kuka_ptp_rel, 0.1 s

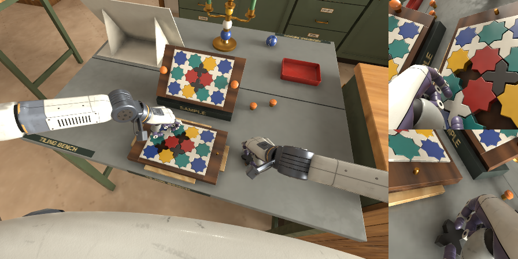R joints 49 55 -90 122 18 -51 60, 422 -142 2, 0 1 -100, 88 47 0, 15, tips 17 25 106, 18 67 108, 6 44 71, -10 40 63, -21 39 57. L joints 57 57 -88 109 64 -36 0, 474 165 24, 0 0 -100, -57 82 0, 19, tips 17 -23 107, 17 -70 108, 6 -44 69, -10 -40 61, -21 -39 55. Torso joints 753. Head 8 57. Camera 119 10 630, 53 8 -84, 15 -99 0

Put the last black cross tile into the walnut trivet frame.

R: PTP_REL {A1 0.43, A2 0.18, A3 0.20, A4 0.67, A5 0.60, A6 -0.57, A7 -0.19}
R: GRIP(0.1)
R: SET_little({little_x -0.3, little_y 0.5, little_z -1.2})
L: PTP_REL {A1 0.58, A2 0.76, A3 0.23, A4 0.64, A5 1.00, A6 -0.45, A7 -0.57}
L: GRIP(18.4)
L: SET_middle({middle_x 0.0, middle_y 0.5, middle_z 1.6})
L: SET_little({little_x -0.5, little_y 0.0, little_z 1.4})
